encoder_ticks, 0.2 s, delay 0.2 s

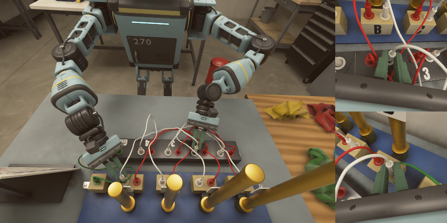R joints 101 13 -84 45 -84 35 -21, 769 -53 86, 56 53 -64, 69 -72 0, 12. L joints 107 46 -101 100 -142 44 65, 652 208 80, 74 -18 -65, -25 -97 -1, 12. Torso joints 438. Base. Camera 919 75 593, -64 3 -76, -1 100 5
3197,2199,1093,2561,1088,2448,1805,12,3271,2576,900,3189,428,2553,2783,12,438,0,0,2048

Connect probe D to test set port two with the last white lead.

3187,2179,1102,2525,1098,2445,1776,0,3259,2569,893,3175,410,2540,2795,0,436,0,0,2048
